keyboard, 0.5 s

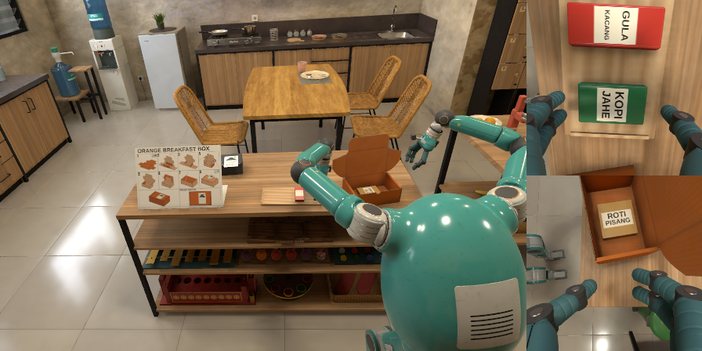R 624 820 1324, -37 93 5, -2 -6 100, 40, tips 0 -29 146, 12 28 147, -12 28 147. L 215 964 1364, -10 100 0, 8 0 100, 110, tips 0 63 146, 12 -64 147, -12 -64 147. Base. Camera 1813, -3 54 84, 100 6 0

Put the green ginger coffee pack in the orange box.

L> f15 s1 x9 thumb 0 -4 0 index 0 5 0 middle 0 5 0
